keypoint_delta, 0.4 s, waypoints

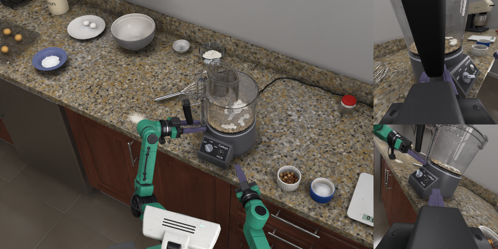R 131 1519 1101, -22 10 97, 92 -31 24, 0. L 0 1497 1299, 94 24 26, 27 0 -96, 26. Camera 1611, -3 75 66, 100 4 0

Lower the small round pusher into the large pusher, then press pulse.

R501499497496501500505498502 L509495474492499534505498484
